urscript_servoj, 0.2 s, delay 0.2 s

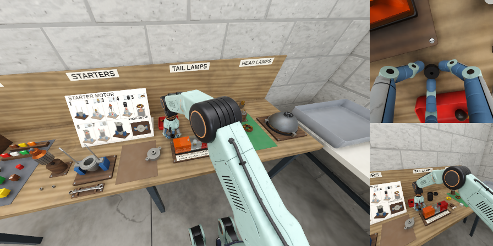R joints -15 41 67 -3 61 -29, 578 156 16, -1 0 -100, 71 70 -1, 30, tips 0 -23 147, 20 11 147, -21 12 147. Torso joints 160. Base. Camera 61 192 615, 71 -16 -69, -22 -98 0
servoj([-0.2555, 0.7222, 1.1779, -0.0498, 1.0623, -0.5006])
rq_move(201)
set_thumb([0.000, -0.023, 0.147])
set_index([0.020, 0.011, 0.147])
set_middle([-0.021, 0.012, 0.147])
set_torso([0.160])
set_base([0.000, 0.000, 0.0000])

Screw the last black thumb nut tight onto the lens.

rq_move(242)
set_thumb([0.000, -0.017, 0.146])
set_index([0.013, 0.008, 0.145])
set_middle([-0.015, 0.009, 0.145])
